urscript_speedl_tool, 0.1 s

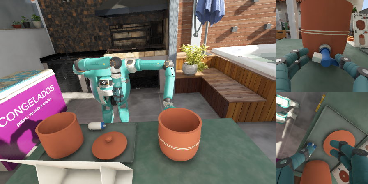R -169 417 758, -10 99 -11, 53 -4 -85, 35, tips 0 -27 146, 12 26 147, -12 26 147. L 186 570 714, -3 0 -100, -100 1 3, 58, tips 0 38 145, 12 -38 146, -12 -37 147. Base. Camera 639, -4 44 90, 100 8 0

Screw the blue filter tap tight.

speedl(in_tool([0.000, 0.000, 0.000, 0.00, 0.00, 0.00]), a=5) # right
rq_move(184) # right
set_thumb([0.000, 0.000, 0.000]) # right
set_index([0.000, 0.000, 0.000]) # right
set_middle([0.000, 0.000, 0.000]) # right
speedl(in_tool([-0.055, -0.009, 0.001, 0.00, 0.00, 0.00]), a=5) # left
rq_move(136) # left
set_thumb([0.000, -0.022, -0.001]) # left
set_index([0.000, 0.018, 0.000]) # left
set_middle([0.000, 0.021, 0.000]) # left
set_base([0.000, 0.000, 0.00])
